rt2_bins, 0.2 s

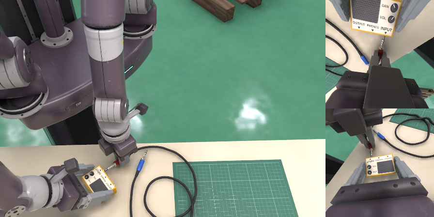R 286 -176 34, 12 73 -67, 99 -16 1, 79. L 275 -83 21, 0 1 -100, -99 16 0, 12. Base. Camera 634 -313 749, -42 46 -78, 73 68 0

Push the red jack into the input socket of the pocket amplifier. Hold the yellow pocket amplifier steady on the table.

0 128 128 128 128 128 128 66 127 123 128 128 128 128 254 128 128 128
